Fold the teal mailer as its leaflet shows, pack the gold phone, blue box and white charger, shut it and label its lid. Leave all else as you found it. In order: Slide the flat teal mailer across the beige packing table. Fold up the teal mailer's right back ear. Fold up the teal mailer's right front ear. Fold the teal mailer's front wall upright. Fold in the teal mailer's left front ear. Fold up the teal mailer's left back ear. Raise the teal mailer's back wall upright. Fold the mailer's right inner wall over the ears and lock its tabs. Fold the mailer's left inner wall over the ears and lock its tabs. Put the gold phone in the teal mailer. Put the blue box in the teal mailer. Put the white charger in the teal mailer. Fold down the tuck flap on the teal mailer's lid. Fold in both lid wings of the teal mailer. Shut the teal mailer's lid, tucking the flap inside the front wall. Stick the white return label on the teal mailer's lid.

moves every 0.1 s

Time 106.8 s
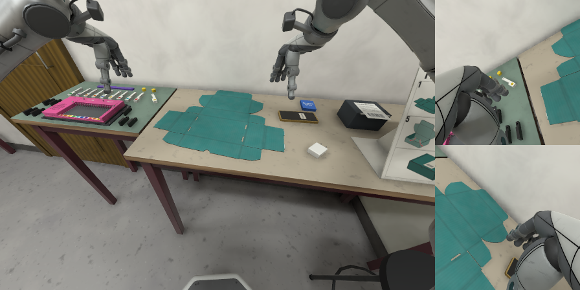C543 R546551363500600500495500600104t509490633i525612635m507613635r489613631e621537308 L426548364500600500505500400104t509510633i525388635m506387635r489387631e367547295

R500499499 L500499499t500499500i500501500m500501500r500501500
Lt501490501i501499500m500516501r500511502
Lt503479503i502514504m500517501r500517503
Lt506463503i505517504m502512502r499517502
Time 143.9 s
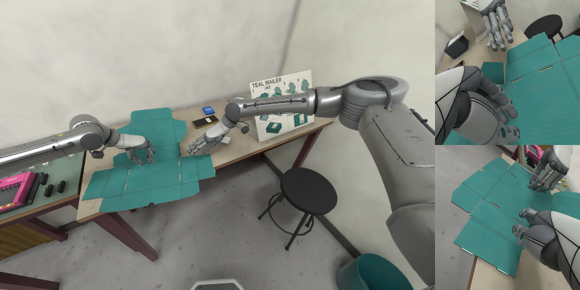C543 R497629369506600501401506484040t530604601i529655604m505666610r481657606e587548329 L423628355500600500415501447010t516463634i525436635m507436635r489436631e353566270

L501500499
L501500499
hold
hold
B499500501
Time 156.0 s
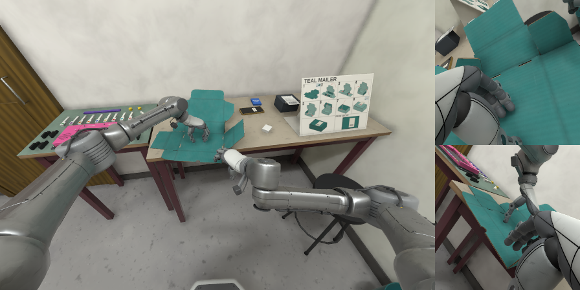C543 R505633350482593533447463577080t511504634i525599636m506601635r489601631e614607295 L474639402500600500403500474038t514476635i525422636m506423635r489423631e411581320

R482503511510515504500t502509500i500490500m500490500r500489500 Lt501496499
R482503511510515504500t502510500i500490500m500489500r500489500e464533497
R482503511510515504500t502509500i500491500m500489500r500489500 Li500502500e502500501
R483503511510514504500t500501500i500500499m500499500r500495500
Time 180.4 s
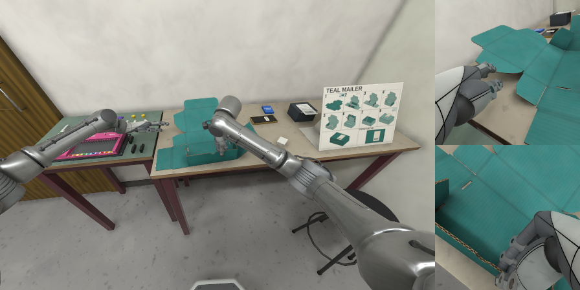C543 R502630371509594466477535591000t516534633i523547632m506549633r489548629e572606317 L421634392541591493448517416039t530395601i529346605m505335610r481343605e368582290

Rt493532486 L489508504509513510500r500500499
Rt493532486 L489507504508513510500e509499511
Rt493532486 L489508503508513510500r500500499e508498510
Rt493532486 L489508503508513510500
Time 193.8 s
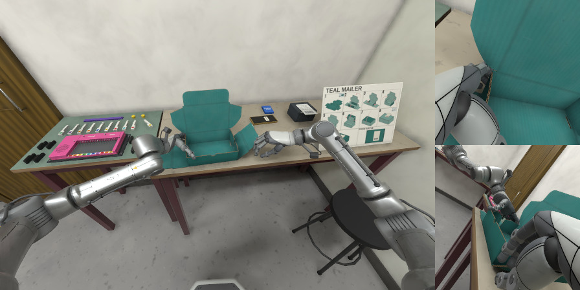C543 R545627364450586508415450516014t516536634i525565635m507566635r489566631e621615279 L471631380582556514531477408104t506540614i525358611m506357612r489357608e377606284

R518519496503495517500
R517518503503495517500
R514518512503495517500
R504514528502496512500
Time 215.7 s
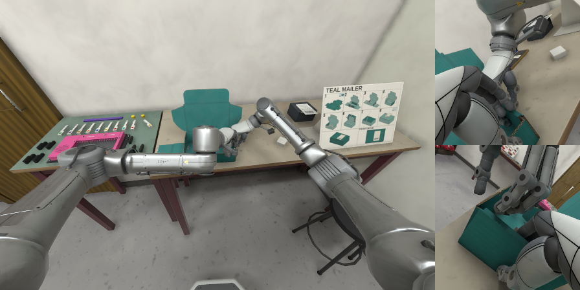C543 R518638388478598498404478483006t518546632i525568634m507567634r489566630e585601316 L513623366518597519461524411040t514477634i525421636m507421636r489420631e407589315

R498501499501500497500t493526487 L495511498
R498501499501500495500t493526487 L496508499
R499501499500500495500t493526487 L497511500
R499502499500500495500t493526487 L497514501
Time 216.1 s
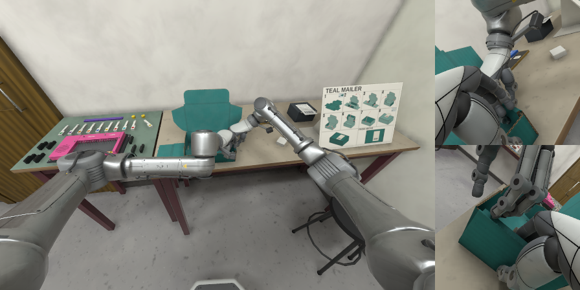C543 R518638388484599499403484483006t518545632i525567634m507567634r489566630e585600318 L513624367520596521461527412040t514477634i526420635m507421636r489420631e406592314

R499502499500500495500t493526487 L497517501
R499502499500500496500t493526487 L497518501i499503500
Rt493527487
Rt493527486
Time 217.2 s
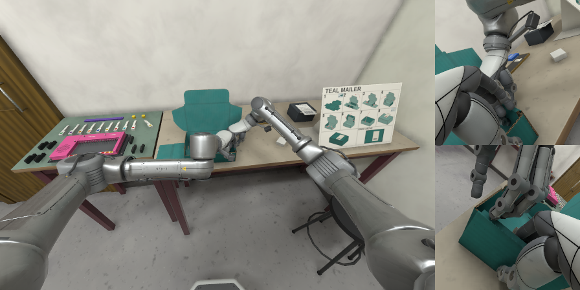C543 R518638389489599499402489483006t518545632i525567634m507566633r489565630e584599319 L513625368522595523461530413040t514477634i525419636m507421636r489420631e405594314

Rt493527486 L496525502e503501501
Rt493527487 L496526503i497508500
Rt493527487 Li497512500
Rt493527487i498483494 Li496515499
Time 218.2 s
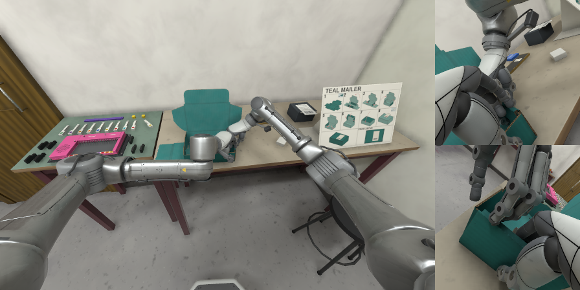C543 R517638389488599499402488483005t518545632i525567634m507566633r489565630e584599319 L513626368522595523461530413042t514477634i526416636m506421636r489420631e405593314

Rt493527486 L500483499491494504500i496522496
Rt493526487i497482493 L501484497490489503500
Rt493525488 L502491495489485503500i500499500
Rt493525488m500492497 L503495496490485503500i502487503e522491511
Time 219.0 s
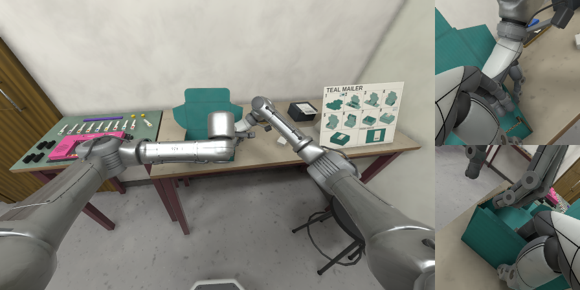C543 R518638388488599499402488483003t518547632i525567634m507566633r489564629e585599318 L514619364512599501494501400039t514477635i525422636m506421636r489420631e419585321

Rt493526487 L499501499500500500500i500499500
Rt493526487i498481492 L499508500
Rt493526487 L500513499501500500500
Rt493526487 L500512499
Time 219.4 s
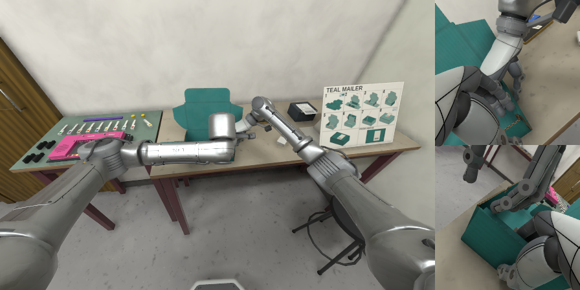C543 R518638388488599499402488483003t518547632i525567634m507565633r489564629e585599318 L514621364512599501494502400039t514477634i525422636m506421636r489420631e420587320

Rt493526487 L499510499
Rt493526487 L499514498
Rt493526487 L498518498
Rt493526487 L498522498
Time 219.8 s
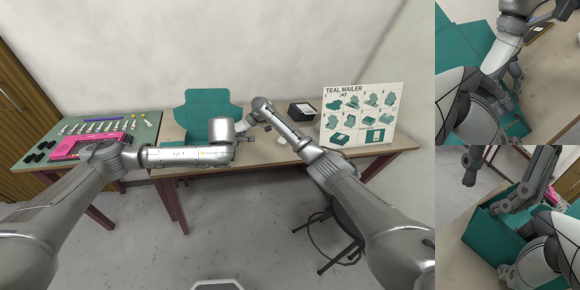C543 R518638388489599499402489483003t518547632i525567634m507565633r489564629e585599318 L514622365513599504495505400039t514477634i525422634m507421636r489420631e419588320

Rt493526487 L498524498
Rt493526487 L499523498i500498502
Rt493526487 L499522498
Rt493526487 Li499497503
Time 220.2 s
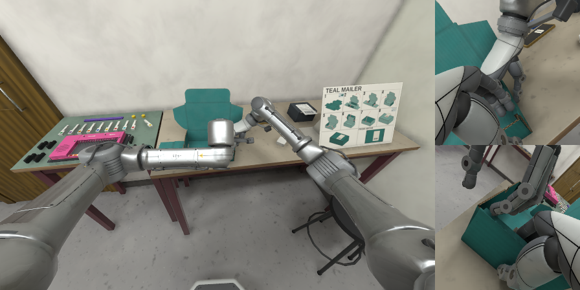C543 R518638389489599499402489483003t518547632i525567634m507565633r489564629e584599319 L514623366514599506495507400038t514477634i525423634m507421636r489420631e419589320

Rt493526487
Rt493526487 Li499496504
Rt493526487 Li499495503
Rt491520491i498486495m499494498r501498500
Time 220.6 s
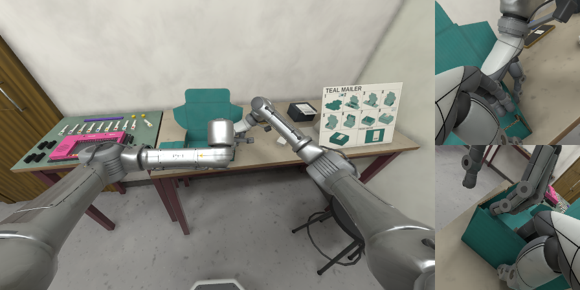C543 R518638389489599499402489483003t518547632i525567634m507565633r489564629e584599319 L514622366514599507495507400038t514477634i525424635m507421636r489420631e419589320

Rt492515493i498489496m499496498r501500500 Li500494503
Rt493511495i499491497m499497499
Rt493509497i499493498m500497499 Li500493503
Rt494508497i500494498m500498499r499501501 Li500492502
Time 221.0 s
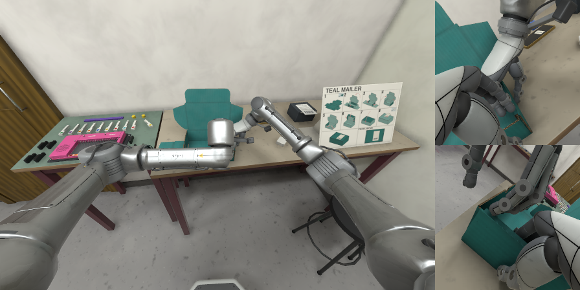C543 R518638389489599499402489483005t518545632i525567634m507566634r490565630e584599319 L514622366514599507494508400038t514477634i525424636m507421636r489420631e419589320

Rt494507498 Li500492501
Rt495506498i500495499m500499500 Li500492501
Rt495505498i500496499 Li500492501
Rt495505498 L499523499i500492502
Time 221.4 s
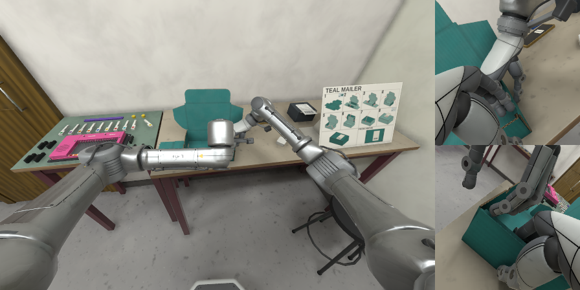C543 R518638389489599499402489483006t518545632i525568635m507566634r489566631e584599319 L514623366514599506494507400039t514477634i525423635m507421636r489420631e419590320

Rt495505498 L500523499i500491502
Rt495505498 L500525499
Rt495505499 L500526499
Rt495505499 L500528498
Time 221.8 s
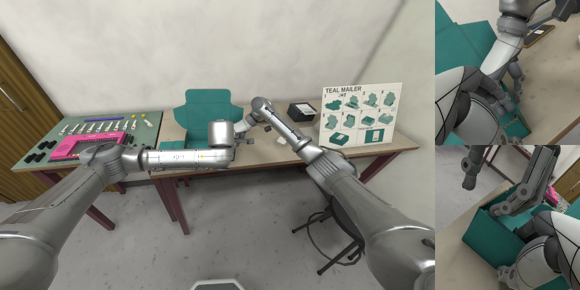C543 R518638389489599499402489483006t518545633i525568635m507566634r489566631e584599320 L514623367514599507495508400038t514477634i524423634m506421636r489420631e419590320

Rt496505499 L499529498i500490503
Rt496506498 L499520499i500489503e502500500
Rt496506498 L499506499e502493503
Rt496506498 L499494499e503489505
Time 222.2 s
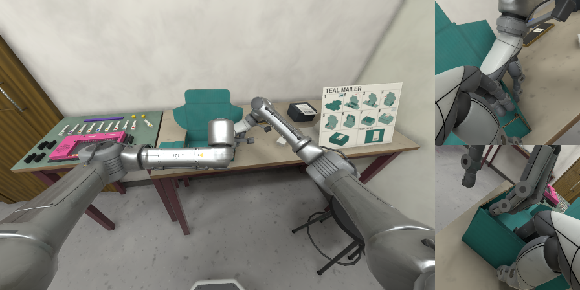C543 R518638388489599499402489483006t518545633i525568635m507566634r489566631e584599319 L514623365513599504494505400040t514477634i524420636m506421636r489420631e419589320

Rt496505498i499495499 L499484500i501490502e502486506
Rt496505498 L499482499i501499500
Rt495505498 L499489497i500507499
Rt496505498 Li500508498
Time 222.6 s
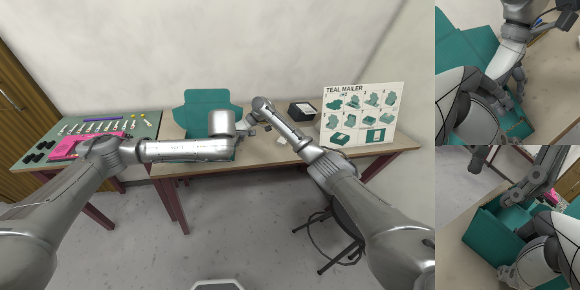C543 R518638388489599499402489483006t518545633i525568635m507566634r489566631e585599318 L513617364512599501494502400041t514477634i525418637m506421636r489420631e419584321

Rt496505498
Rt496506498 Li500502499
Rt496506498
Rt496506498
Rt496506498 L500500499
Rt496506498
Rt496506498
Rt496506498
Rt496506498
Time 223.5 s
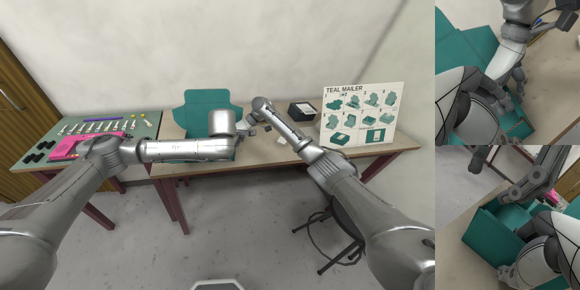C543 R518638388489599499402489483006t518545633i525568635m507566634r489566631e585599318 L513617364512599501494502400040t514477635i525421635m507421636r489420631e419584321

Rt495511496i499492498m500496499r500499500 L495497495t501497500i500502500m500503500r500502500
Rt497523489i498485494m500493497r500497499 L482488481501502499500t501493500i500506500m500507500r500506500
Rt499531484i498480492m500490496r500496499 L470483471503505498500t502490500i500509500m500509500r500509500
Rt498530484r500496499 L463489473507509496500t502490500i500511500m500510500r500510500
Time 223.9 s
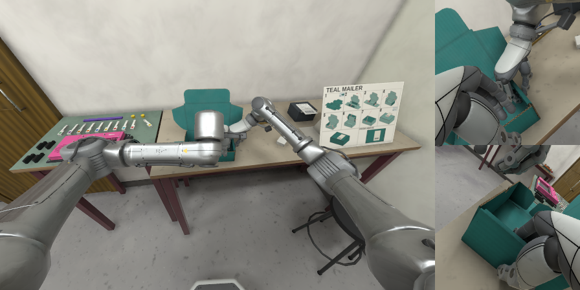C543 R518638387489599499402489483003t518546633i526567634m507565634r489564631e585599317 L505613356514599504489506401024t515469635i525429636m506429636r489428631e411584318

Rt498530484 L461497480510513495500t501496500i500505500m500506500r500505500e444506473
Rt498530484m499491496r500496499 L462501483511514495500t501496500i500505500m500504500r500505500e440507466
Rt498530484 L463502483511514494500t500495498i500503499m500502499e442508460
Rt498529484i496481492 L464502483510514494500t500499500i500501500m500501500r500501500
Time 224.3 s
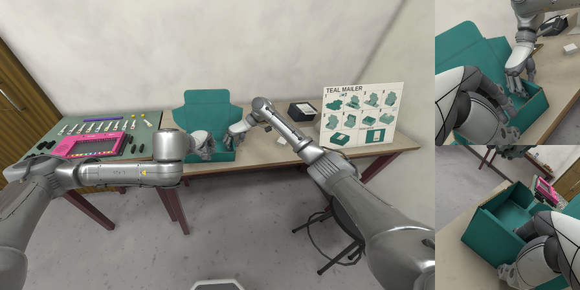C543 R518638388489599499402489483003t518547633i526567634m507565634r489564631e585599318 L490613350524596517471524407011t516462634i525435635m506435635r489434631e386587304

Rt497529484 L464501483510514494500t500499500i500501500m500501500r500501500
R499500499501500499500t497529485 L464501484511514494500t500494498i499504499m500503499
R500500499500500501500t497529485r500495498 L464503485511514494500t500501500i500501500m500500499
R503501498499499508500t497529485 L464505486511514494500t500502500m500499500
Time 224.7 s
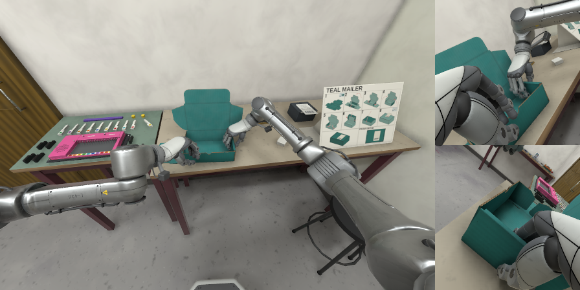C543 R518638388487599499402487482003t518546633i525567634m507565634r489564631e585599318 L475613344537590526455541421009t517461633i525437635m506436635r489435631e365588282

R506502498498497515500t496529485 L465507488511514494500
R507502497497497518500t496529485r500496499 L467510490511514494500t500501501
R507502497497497518500t496528485 L468514493510514494500
R506503497497497517500t495528485 L469517495510514494500
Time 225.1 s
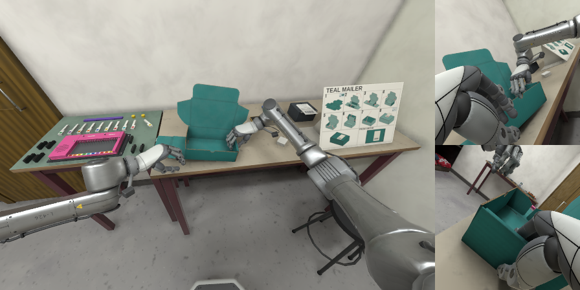C543 R520639387462592494410462479003t518547632i525567634m507565634r489563631e586602316 L461617340550581530444557439012t516463634i525436635m506435635r489435631e353586260

R506503497497497517500t495528485r500495498 L469519496511514494500
R506503496497497518500t495528486i498480492 L469522498511514494500
R505503496497498516500t494528486 L469523499511514495500
Rt494528486 L471523500511514495500
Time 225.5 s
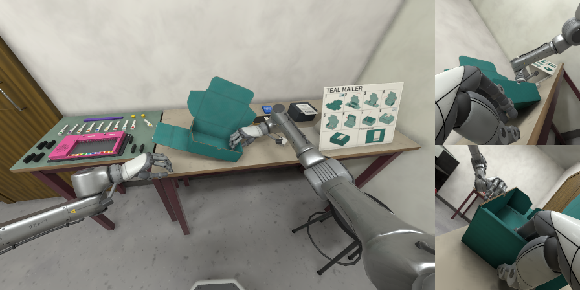C543 R521639386442581489422442478003t518547632i526567635m507565634r488563631e583604316 L448626339562572531439570463012t516463635i525436635m506435635r489435631e351589249

Rt494528486r501496499 L474520500509512495500
Rt494528486 L485511499505507497500
Rt493528486
Rt493527486r500495498
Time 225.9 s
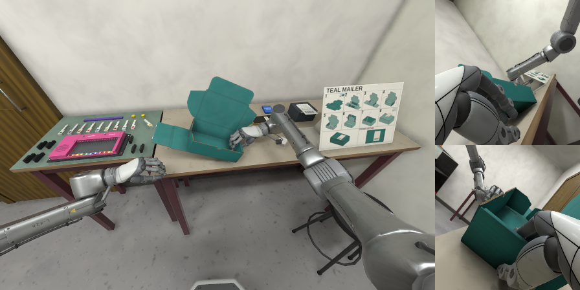C543 R521639386442581489422442478003t518547632i526567635m507565634r489563631e583604316 L443630339568567530439574473012t516463635i525436635m506435635r489435631e352591248

Rt493527486
Rt493527486
Rt493527486
Rt493527486 L502499500
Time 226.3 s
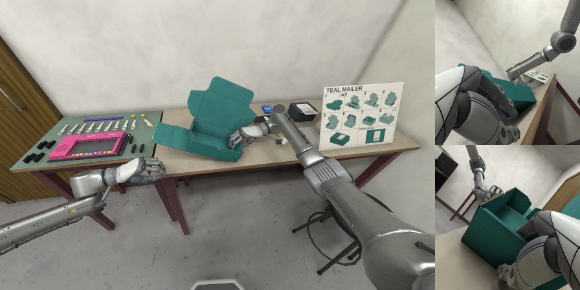C543 R521639386442581489422442478003t518547632i526567635m507565634r489563631e583604316 L443630339568567530439574473012t516463635i525436635m506435635r489435631e352591249

Rt493527486
Rt493527486
Rt493527486
Rt493527486
Rt493527486 L501499500t500501500i500499500
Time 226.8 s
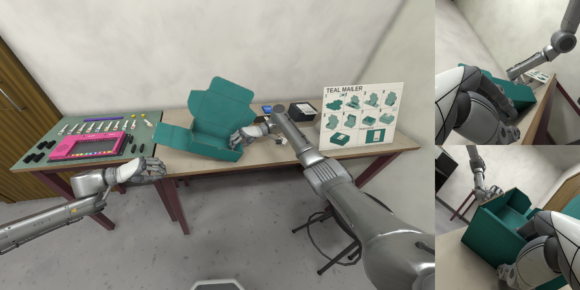C543 R521639386442581489422442478003t518547632i526567635m507565634r489563631e583604316 L443630340568567530439574473012t516463635i525436635m506435635r489435631e352591249

Rt493527486 L499495512500504499500t500503500i500497500m500497500r500497500
Rt493527486 L497489530501510498500i500497500
Rt493527486 L496490545501508499500
R501500500t493527486 L496496551
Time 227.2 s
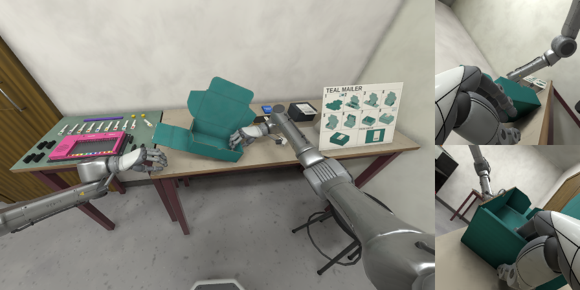C543 R521639386443581489422442478003t518547632i526567635m507565634r489563631e583604316 L442627351572565524438576479017t516466635i525433635m507432635r489432631e355589262

Rt493527486 L495499553
Rt493527486 L495499553
R500500498501500495500t493527486 L497499537
R498499498502500488500t493527486 L500499514
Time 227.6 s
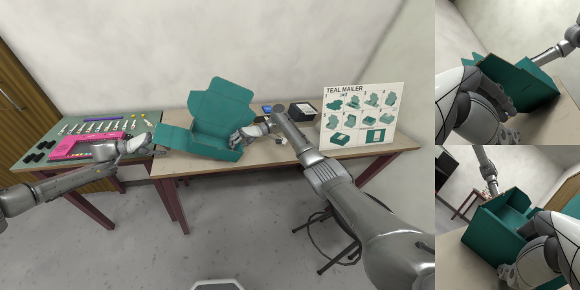C543 R521639386445583490420444478003t518547632i526567635m507565634r489564631e583604315 L440627372572565523438576479018t516466635i525433635m506432635r489432631e364590278

R497499497503500483500t493527486
R496500497504500481500t493527486e504490505
R496500498504500482500t493528486r500496499
R497501498503500482500t494528486
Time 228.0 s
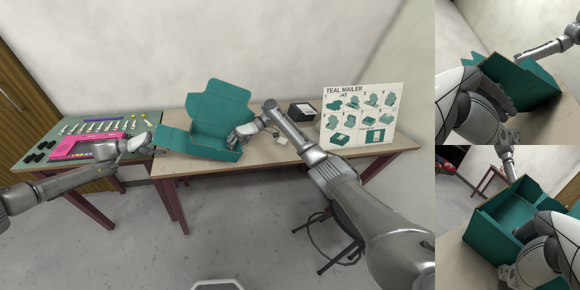C543 R520639386468594495409467476003t518545633i526566634m507564633r489562630e586601316 L440627372572566524438576479018t516466635i525433635m506432635r489432631e364591279

R497502498503500482500t494529485
R496503498504500481500t494530485
R496503498504500481500t494530484 L501499499
R497504498504500481500t494531484
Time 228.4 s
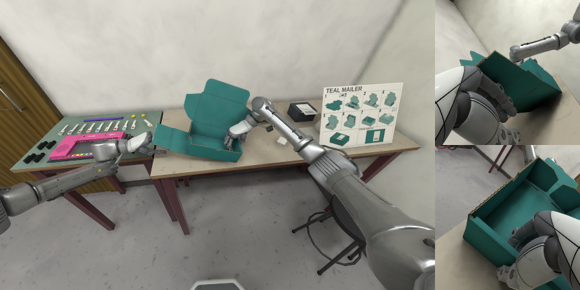C543 R519639386494600500403494475004t517543633i526564633m507563633r489560630e585597319 L440628372571566524438575479018t516466635i525433635m506432635r489432631e364591279

R497505498504500481500t494532484
R498505499504500481500t494533483i497484494
R498506499504500481500t494533483m500494498
R498506498504499481500t494533483 Lm500499501
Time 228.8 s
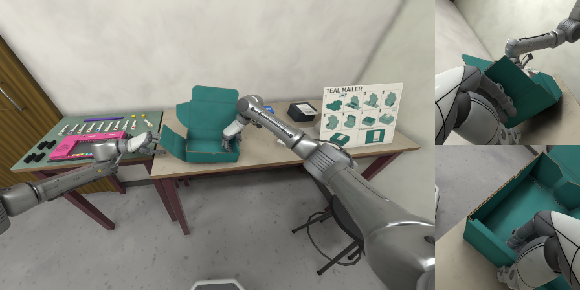C543 R518639386519598505405520476005t517543634i525564633m507563632r489560630e581593322 L440628372572566524438576479017t516466635i525433635m506433635r489432631e364591279

R500506499503499486500t494533483
R502506499502500493500t494533483
R503505499501500497500t494533483
Rt494534483
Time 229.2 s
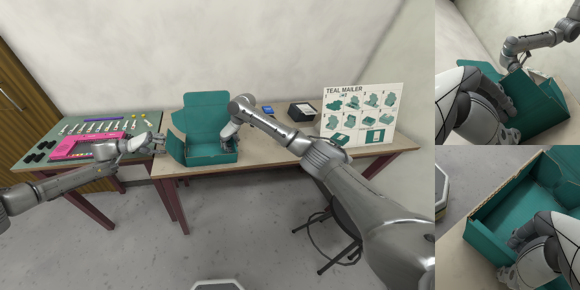C543 R518639386531595507408532476005t517543634i525564633m507563632r489560630e579592324 L440627372572565524438576479018t516466634i525433635m506432636r489432631e364591279

R503505499t494534483
Rt494534483 L514498502500503498500t499504500i500496500m500496500r500497500
Rt494534482 L532496507501508494500t499507500i500493500m500491499r500493500
Rt494534482 L544494509502511494500t498510500i500490500m500487499r500490500
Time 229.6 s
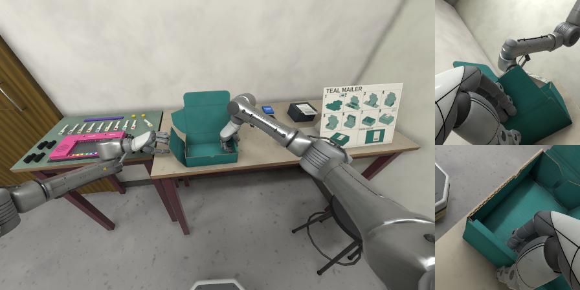C543 R518639386531595507408532476005t517543634i525564633m507563633r489560630e579592324 L446627374576562521440578483025t515470635i525429635m506429635r489428631e369593284

Rt494534482 L547492509501512497500m500487499
Rt494534483 L538491506499510505500m500490500
Rt494534483i497486495 L525494503498506514500i500495501m500496501
Rt494535482m500495499 L517499501498502519500i500491502
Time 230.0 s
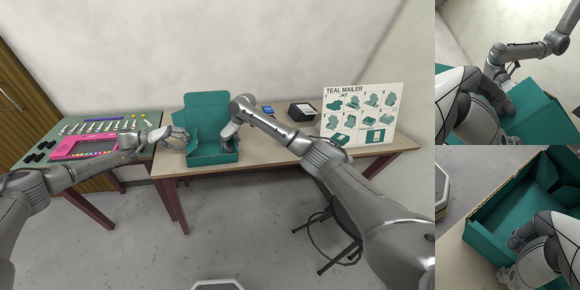C543 R519639386531595507408532476005t517542634i525563633m507563632r489560630e579591323 L461624376574567509434575492039t514477635i524427634m507416635r489421631e377589295

Rt494535482i498486495 L511502500498500520500i500491502m500504501
Rt494535483 L507503501497499520500m500505500
Rt494535482 L506504502497499520500i501497500
Rt494535482m499495498 L505505503498500520500i500502500m500504500
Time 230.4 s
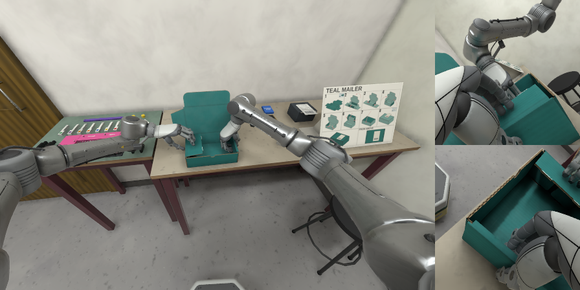C543 R518639386531595507408532476005t517542634i524563633m508563633r489560630e578591324 L464626377551585506415552489043t514477635i525418636m507419635r489421631e377576301

Rt494535482 L505507503498500519500i500503500
Rt494535482 L504505503498500514500
Rt493535482
Rt493535482
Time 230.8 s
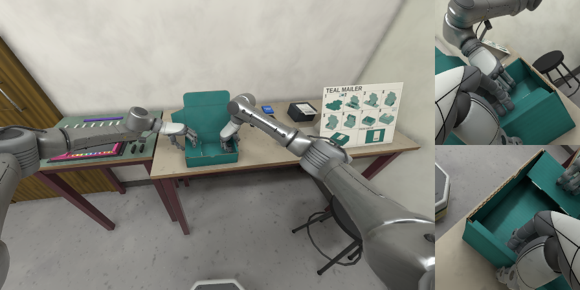C543 R518639386531595507408532476005t517542634i524563633m507563633r489560630e578591324 L464628378534594504407534488040t514477635i525420636m507421635r489421631e380566306

Rt493535482i498487495 Lm499502500
Rt493535482 L500501499t500498499i500503499r500501500
Rt493535482 L501504500500500505500t501495500i500507500m500501500r500504500
Rt493535482 L502508501499500513500t501495500i500507500r500505500
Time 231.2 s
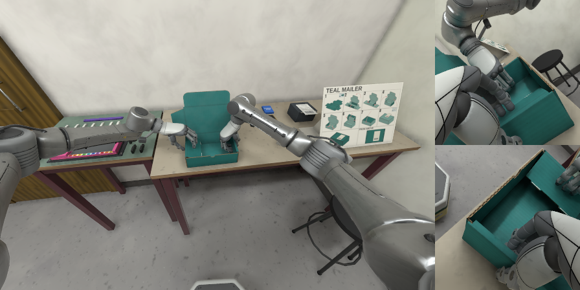C543 R518639386531595507408532476005t517542634i524563633m507563633r489560630e578591324 L464629378531595504406532488037t514475634i525422636m506421636r489422631e380565307

Rt493535482 L502512501498500517500t501496500i500501500r500505500
Rt493535482 L501514501497500519500t501496500r500505500
Rt493535482 L497514500498500512500t501496500r500505500
Rt493535482 L492511499500500503500t501496500r499500500
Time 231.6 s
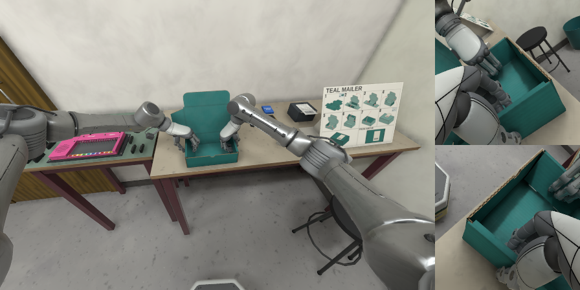C543 R518639386531595507408532476005t517542633i524563633m507563633r489560630e578591324 L463634378509600501401509488031t515470634i525423636m507422636r489427632e387557313

Rt493535482 L492507498t501496500r500499500
Rt493535482
Rt493535482 L499502499t501497500r500502499
Rt493535482 Lt500497500
